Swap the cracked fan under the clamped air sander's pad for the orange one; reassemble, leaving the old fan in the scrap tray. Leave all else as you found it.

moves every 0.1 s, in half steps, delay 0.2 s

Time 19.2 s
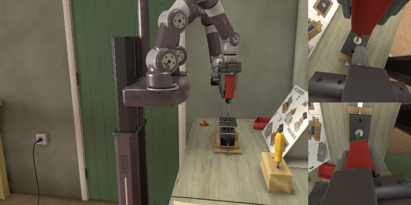C514 R585564569499600500400499496046e543458546 L583577584503575434400500496000e561467621

hold
hold
hold
hold
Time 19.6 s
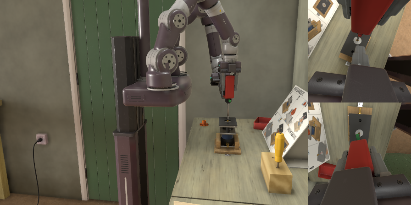C514 R585564569500600500400500496046e543458546 L583577584503575434400500496000e561467621

R496506499 L499506494507504501540
R497494498 L499516489516510502540
R497476490 L498522483523514503540
R497458478 L496526479528516504540
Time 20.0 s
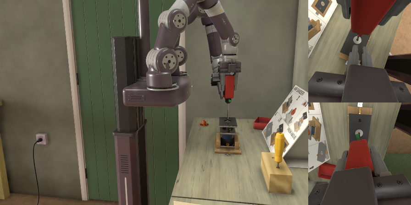C514 R585564569499600500400499496046e542458546 L583579583500579439400499499039e561467619

R492466448 L494528478530518503540
R490484421 L494530478532518505515
R491494404 L496528479532518505500
R492496400 L496528479532516505500
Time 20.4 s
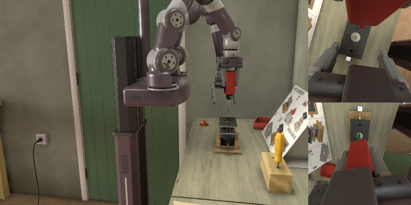C514 R584558559499600501400499496046e537454539 L583585579490590458401495511094e566467609

R491494401 L498528480532516502500
R489494403 L499528482530514498500
R489494410 L501528483529506489500
R491494424 L504526482528502481500
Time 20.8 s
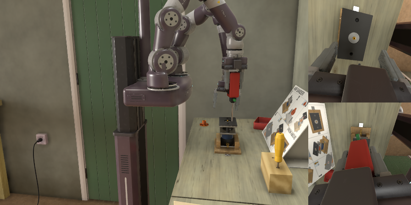C514 R583558538499600501400499496046e534452531 L583591574486597481403490521094e572469595

R492496448 L503524487522500482500
R495498471 L503522492517498485500
R498498486 L505524496513498487500
R499496494 L502530497
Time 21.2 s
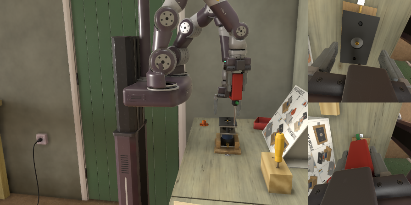C514 R581557526499600501400499496046e533451527 L584597571497600498402498521094e572471583

L498534499
L496530502
L499522502
hold
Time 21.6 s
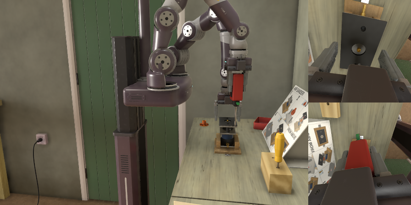C514 R581557525499600500400499496046e533451526 L584604570500600500402500521094e575477577

hold
hold
L499500502500500500460
L499500502500500500460
L499498502500500500460
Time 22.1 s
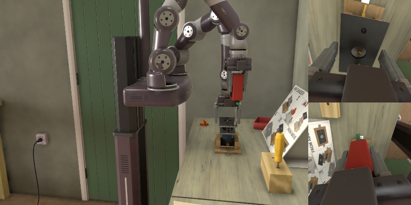C514 R581557525499600501400499496046e533451526 L584605570500600500402500521094e575479577

L495498504500500500490
L496498502500500500490
L496498502500500500490
hold
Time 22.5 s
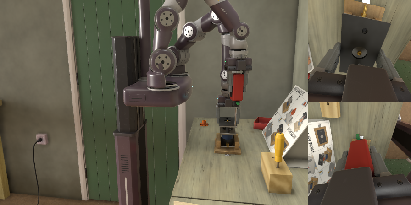C514 R581557525499600501400499496046e532451526 L585605570500600500402500521080e575479577

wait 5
R498496503
R496496505
hold
hold
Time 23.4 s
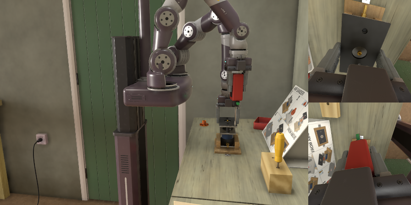C514 R581557525499600501400499496046e532451526 L585605570500600500402500521080e575479577

hold
L496492502
L497488500
L497488500
L497490500
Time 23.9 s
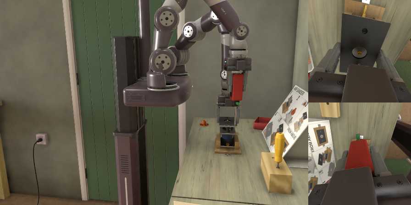C514 R581557525499600501400499496046e532451526 L585604570500600500402500521080e575478577

hold
L499494502
hold
hold
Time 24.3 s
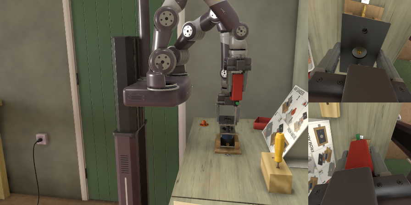C514 R581557525499600501400499496046e532451526 L585603570500600500402500521080e574477578

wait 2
R499498502500484500500 L497486500
R499498502500466500500 L500474503
R499496502501454498500 L513470523
R498496503501444498500 L526472548
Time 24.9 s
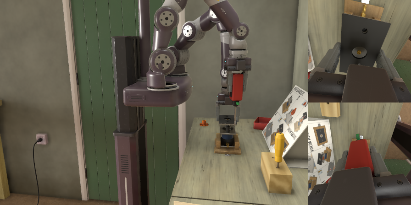C514 R581557525499600500401499488046e533451526 L585601570500600500402500521080e573474579

R498496503500436500500 L539484571
R499496502500428500500 L548496585
R499496502500420500500 L553502592
R497496500500416500500 L553504592
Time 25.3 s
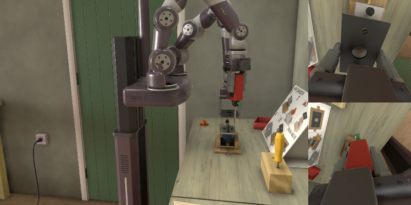C514 R581557525499600501416500446046e533451526 L591597581500600500402500521080e579472591

R497496500503410500500 L550504592
R497496500503404500500 L550508592
R497498500500404500500 L548524585
R497498500500402500500 L542548573
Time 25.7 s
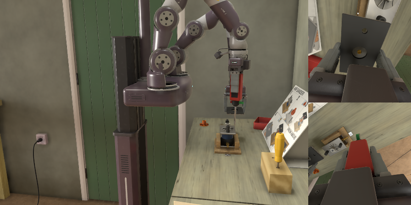C514 R581557525499600501466501406046e532451526 L603599601500600500402500521080e587474606

R497496500501402498500 L529572553
R497496500501404498500 L518590532
R496498499500408500500 L509594515
R497496498500410500500 L502594504
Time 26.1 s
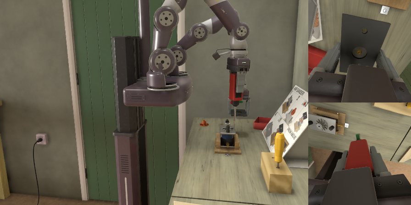C514 R581557525499600501529501404046e532451526 L610609613500600500402499521080e594483614

R498496499503416500500e500498500 L497578500e514578501
R497496500503424500500e501498498 L497556500e500560500
R496498499501432498500 L497534500
R497496500500440497500 L498520499
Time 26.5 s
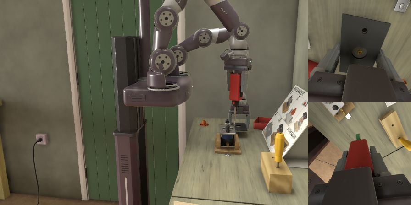C514 R581557525499600501586502449046e532451526 L611630615500600500402500521080e601504615

R497496500500450500500 L498514499
R498496499500460500500 L497510500
R498498499500476500500 L497504500
L498500499
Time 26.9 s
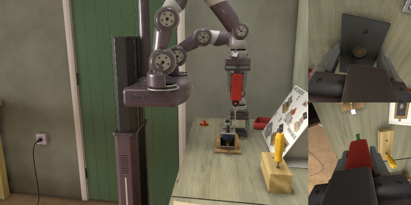C514 R581557525499600501599501488046e532451526 L612635615500600500402500521080e601509615

R497496500
hold
hold
hold
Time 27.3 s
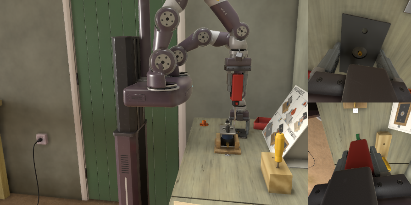C514 R581557525499600500600501495046e533451526 L611636615500600501402500521080e601509615

hold
R497496498
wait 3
L497500500500500500514
hold
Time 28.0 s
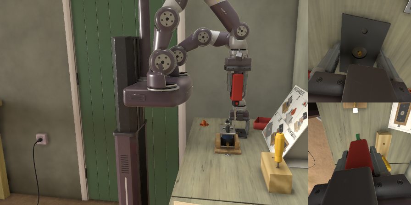C514 R581557525499600500600501495046e532451526 L611636615500600501402500521080e601509615

hold
hold
R500498500
hold
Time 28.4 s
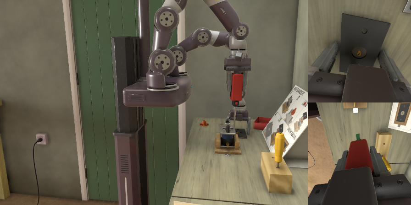C514 R581557525499600500600501495046e533451526 L611636615500600500402500521093e601509615

hold
hold
hold
L500490500
L501478498
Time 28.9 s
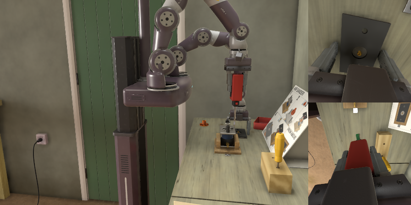C514 R581557525499600500600501495046e533451526 L611636615500600500402500521094e601509615

Re500498500 L500464500e508466499
Re500496500 L498452499e507454501
Re502500501 L497432500e500434500
Re500502500 L497410498500500500460e487416500
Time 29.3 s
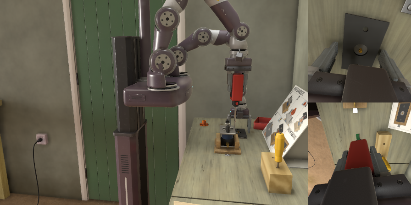C514 R581557525499600500600501495046e533451526 L612630615500600500402500521094e601502615

L494400495500500500460
L489396489500500500464
L477410467
L464428442
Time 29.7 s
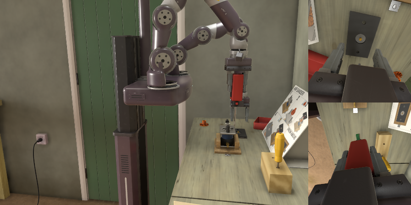C514 R581557525499600500600501495046e533451526 L612614615501600501402501521053e598487615

R498496499501500498500 L452460422
L445484411
L441496406
L441500406
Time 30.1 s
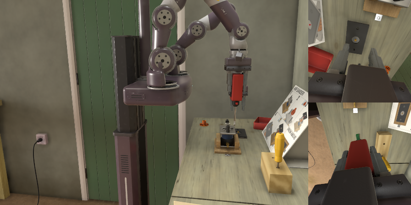C514 R581557525499600501600501495046e533451526 L604599601501600501402501520046e586473602

L441500406
L442502409
L447510418
L458520434
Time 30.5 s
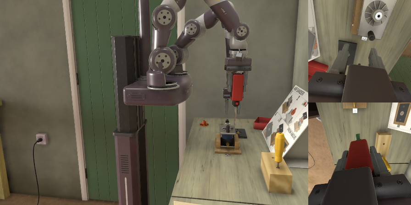C514 R581557525499600501600501495046e533451526 L592598581501600501402500520046e577473586

L472536461
L488546486
L497540498
L499528502
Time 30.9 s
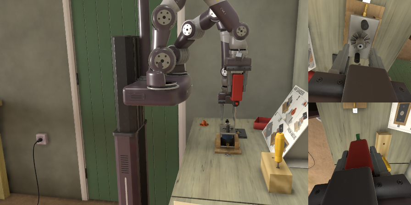C514 R581557525499600501600501495046e533451526 L585604569500600501402500521046e576479576

hold
L496502502
hold
L499498502501502498460
